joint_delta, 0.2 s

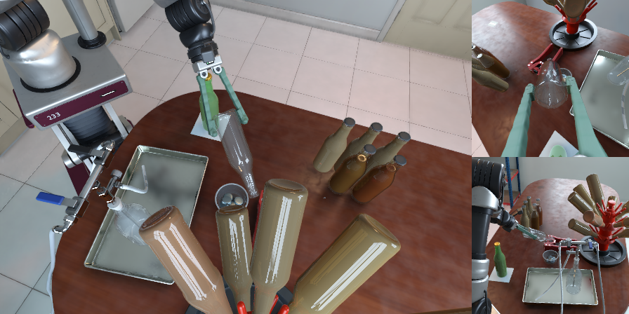R joints -30 31 20 116 -90 43 -53, 533 308 230, 68 -7 -73, -10 -99 1, 68. Torso joints 184. Camera 856 88 732, -40 31 -86, 57 82 3

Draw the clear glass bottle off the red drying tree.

R431563496460482570572490
